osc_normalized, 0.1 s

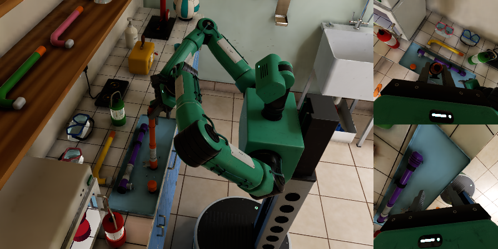R 508 -147 997, 1 1 -100, -69 -73 -2, 59. L 512 58 1214, 56 17 -81, 30 -96 0, 31. Camera 304 951 2022, 6 -72 -69, -99 -12 5

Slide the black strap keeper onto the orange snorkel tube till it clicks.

[0.000, 0.000, 0.000, 0.000, 0.000, 0.000, -0.08, 0.000, -0.001, -0.051, 0.000, 0.000, 0.000, 0.62]
